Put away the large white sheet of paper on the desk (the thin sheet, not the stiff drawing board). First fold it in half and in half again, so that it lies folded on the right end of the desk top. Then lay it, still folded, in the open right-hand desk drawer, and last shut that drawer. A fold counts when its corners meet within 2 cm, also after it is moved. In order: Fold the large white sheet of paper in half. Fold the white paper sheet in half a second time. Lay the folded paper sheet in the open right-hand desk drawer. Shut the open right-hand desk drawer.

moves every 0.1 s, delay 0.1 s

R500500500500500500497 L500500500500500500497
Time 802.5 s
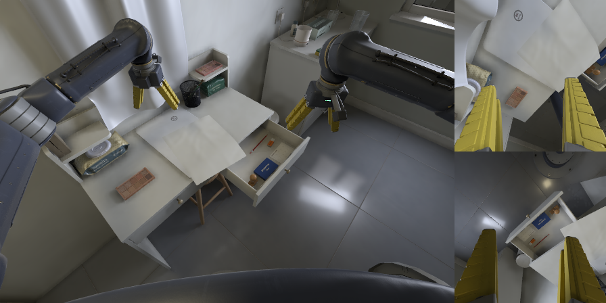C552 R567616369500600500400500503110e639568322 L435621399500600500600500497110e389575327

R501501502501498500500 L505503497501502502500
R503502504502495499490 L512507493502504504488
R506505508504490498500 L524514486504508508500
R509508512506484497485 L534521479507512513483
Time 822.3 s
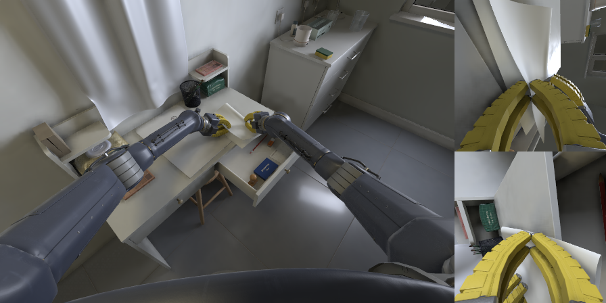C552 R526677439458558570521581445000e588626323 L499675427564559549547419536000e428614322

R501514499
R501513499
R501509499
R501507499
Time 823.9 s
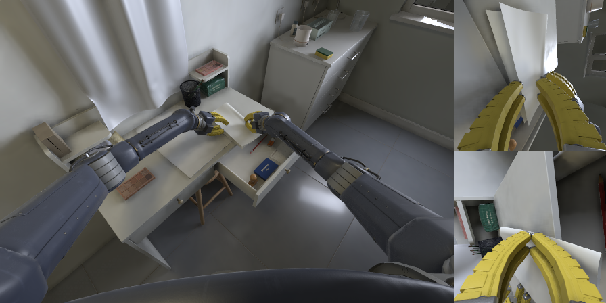C552 R526677439458559569521580444000e589625322 L492668421564560549548420535029e413611320

R508470503 L510485483501503519504
R520466505 L518484482502504525500
R534465507e528484502 L518484482502504528504
R546466508 L518482482502504529500
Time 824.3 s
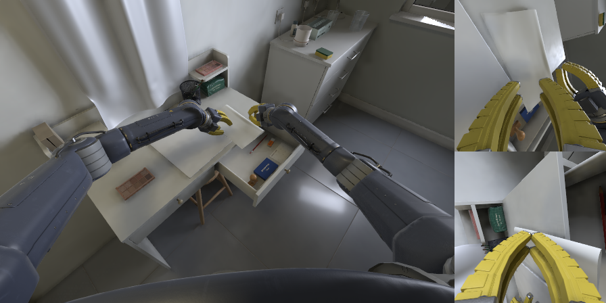C552 R534663441458559569521580444000e598620323 L498661414544576548573439531040e411600326

R552468507500499500500 L519482482502504529503e529468523
R555473499499497499500 L519483483502504529500
R555479488498495497500 L519484483502505529500
R556485478498493496500 L520489486503508527500
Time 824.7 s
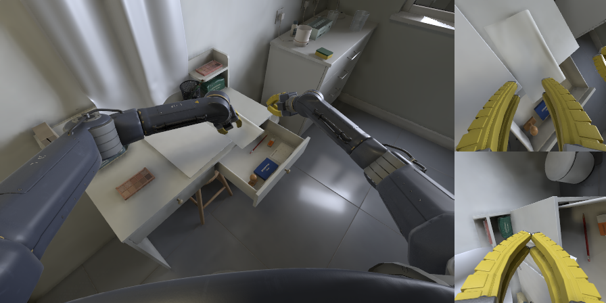C552 R556652441457560567525579444000e614611321 L505654407514586549593472524045e424588335

R555490472498491495500 L521496491505512525503
R556492469497490495500 L522503494505515524500
R556492469497490495500 L522505496506517523500
R556492469497491495500 L522507497506518522500
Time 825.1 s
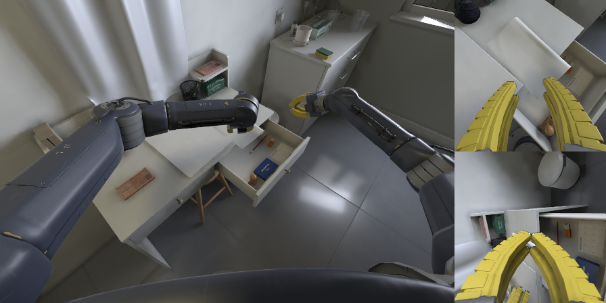C552 R580648429454566560537575446000e633602312 L514654404495583555600504503049e440584338

R553493470497491495500 L522507498506518521500e536496500
R543494476497493496500 L522507497506518521500e536496498
R530496483498495497500 L522506497507518521503
R515499491 L522507497507518521500
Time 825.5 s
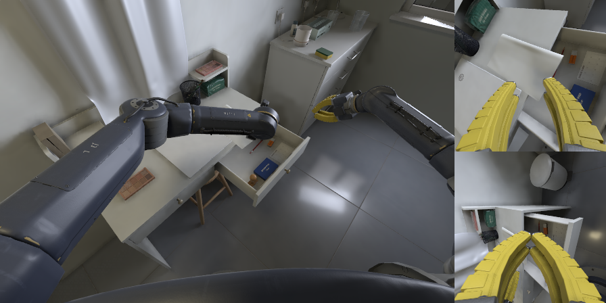C552 R598645419452570553547571448000e643596303 L523657403486575565591535479049e455583337

L522507498507518521504
L523507498506519521500
L522507498506518521500
R500500500500499500500 L521507498506518520500e522515489
